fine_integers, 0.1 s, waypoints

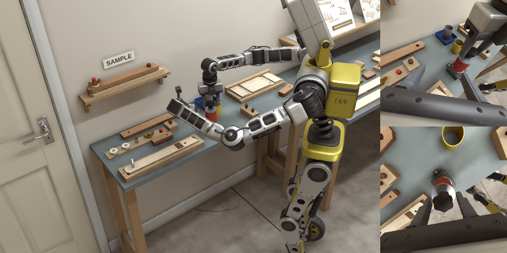R 508 -21 1003, 0 0 -100, -86 -51 0, 54. L 580 91 1028, 7 -80 -60, -100 -9 0, 80. Base. Camera -15 1486 2030, 32 -75 -59, -94 -35 -6
50799,-2148,100261,-27286,15538,-18,5435,57981,9147,102819,17497,-16026,8712,7981,0,0,0

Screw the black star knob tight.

50800,-2147,100330,-30983,5442,-92,5434,57888,9077,102869,17565,-15996,8720,7981,10,-8,-5
